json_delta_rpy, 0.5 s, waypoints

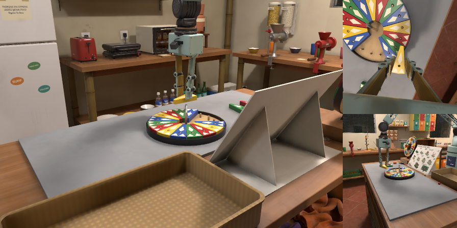R 908 -124 112, 3 -1 -100, 99 12 3, 39. Base. Camera 6 592 431, 76 -55 -34, -59 -81 -1

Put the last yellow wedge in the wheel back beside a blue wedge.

{"arm": {"position": {"x": -95.7, "y": 5.5, "z": -5.0}, "rotation": {"roll": 0.3, "pitch": 1.8, "yaw": 11.3}, "grip": 0.16}, "base": {"forward": -0.1, "left": 0.0, "turn_left": 0.0}}
